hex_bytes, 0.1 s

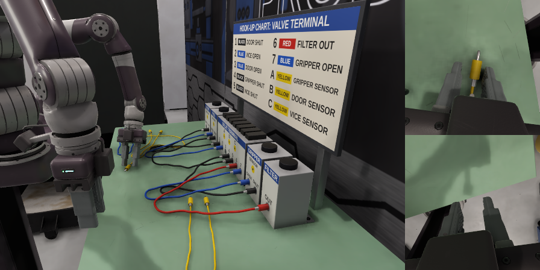R -193 281 374, 1 100 0, 7 0 -100, 30. L -270 427 856, -7 88 -47, -99 0 14, 30. Base. Camera 448, 0 35 94, 100 1 0

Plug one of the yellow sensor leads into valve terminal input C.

800800800800800800AF07E9801817800800800AF2800800800
